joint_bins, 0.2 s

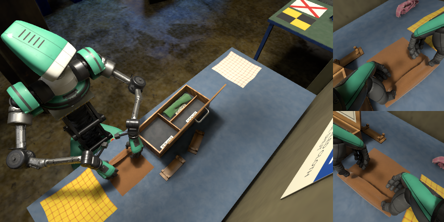R joints 72 38 -67 92 69 -74 47, 534 -77 876, -37 22 -90, 93 17 -34, 39, tips 15 20 124, 21 74 125, 4 74 125, -12 74 122, -27 77 109. L joints 65 32 -57 91 61 -81 45, 535 58 876, -37 -22 -90, -92 17 34, 39, tips 15 -20 124, 21 -74 125, 4 -74 125, -12 -74 122, -27 -76 110. Torso joints 236. Base. Camera 1047 -174 2069, -39 41 -82, 70 71 2

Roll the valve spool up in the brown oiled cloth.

122 140 128 152 110 141 140 108 128 128 128 128 128 128 128 128 128 128 128 128 128 128 128 120 139 128 153 111 139 139 106 128 128 128 128 128 128 128 128 128 128 128 128 128 128 128 128 128 128 128
